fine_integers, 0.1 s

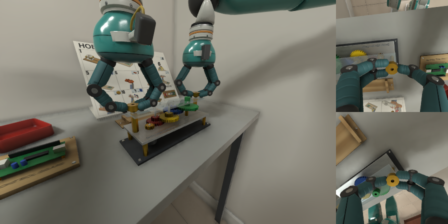R 454 -251 866, 0 0 -100, -25 -97 0, 15, tips 0 -17 129, 12 16 130, -12 14 130. L 396 -60 868, 0 0 -100, -15 99 0, 15, tips 0 18 129, 12 -14 129, -12 -14 130. Base. Camera 179 -38 940, 86 -38 -34, -40 -91 0
45399,-25111,86617,31151,-3997,32,1508,0,-1723,12900,1152,1587,13032,-1151,1405,12986,39564,-5951,86802,2327,-31297,-66,1499,0,1822,12926,1152,-1397,12943,-1151,-1377,13009,0,0,0

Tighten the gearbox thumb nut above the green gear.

45390,-25121,86620,31202,-3580,33,1354,0,-1726,12904,1151,1590,13032,-1151,1406,12987,39591,-6020,86703,2823,-31257,-65,1258,0,1776,12927,1151,-1397,12944,-1151,-1376,13009,5,1,0
